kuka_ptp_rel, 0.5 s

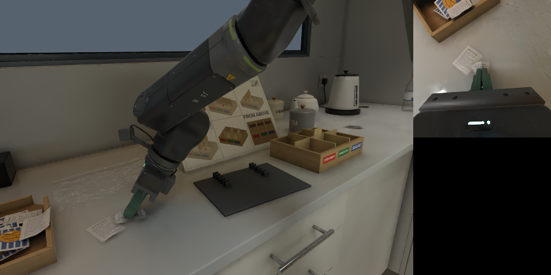R joints 6 34 84 35 37 -60, 638 -40 917, 50 29 -82, 50 -87 0, 2. Torso joints 385. Base. Camera 286 269 1203, 44 -85 -29, -89 -45 -5

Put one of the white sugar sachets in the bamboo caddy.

PTP_REL {A1 0.87, A2 -4.40, A3 -1.39, A4 -3.40, A5 5.27, A6 3.92}
GRIP(3.9)
